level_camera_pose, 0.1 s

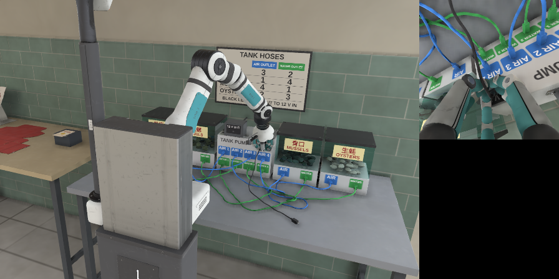R 278 576 1498, 16 89 43, 19 -46 87, 10, tips 0 -8 144, 10 -3 144, 13 9 145, -12 7 145, -10 -4 144. Base. Camera 751, 1 34 94, 100 -2 0
R569644625516589543519454587010t500500500i500500500m500500500r500500500l500500500 B500500500

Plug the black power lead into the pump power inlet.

R570644625517588545518452586000t500498501i501501500m494501499r508501498l498502501
